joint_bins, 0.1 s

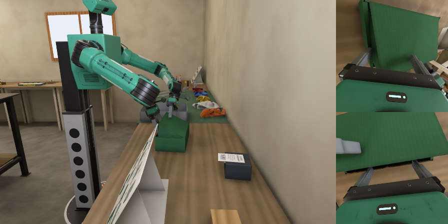R joints 65 29 -107 124 36 -86 110, 411 -77 113, 34 -4 -94, -11 -99 0, 110. L joints 63 35 -92 104 81 -54 54, 484 28 127, -9 -48 -87, -16 -85 49, 109. Torso joints 762. Base. Camera 553 -1357 569, -7 96 -28, 100 6 -2

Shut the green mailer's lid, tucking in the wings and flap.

127 128 127 128 126 128 129 255 132 123 124 128 122 121 134 255 128 128 128 128
